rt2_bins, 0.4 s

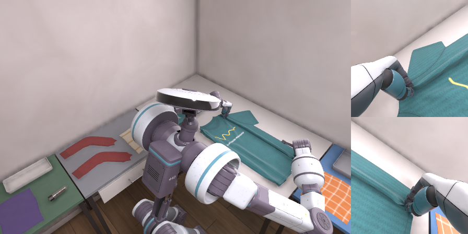R 795 -289 25, 0 0 -100, 100 0 0, 0, tips 22 48 154, 30 64 155, 6 61 155. L 797 299 26, 0 0 -100, -100 0 0, 0, tips 19 -43 154, 26 -62 154, 6 -63 155. Base. Camera -397 -530 1292, 48 58 -66, 74 -67 -5

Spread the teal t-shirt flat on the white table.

0 117 128 149 128 128 128 254 128 128 128 128 128 128 128 128 128 116 128 149 128 128 128 255 128 128 128 128 128 128 128 128 128 128 128 128
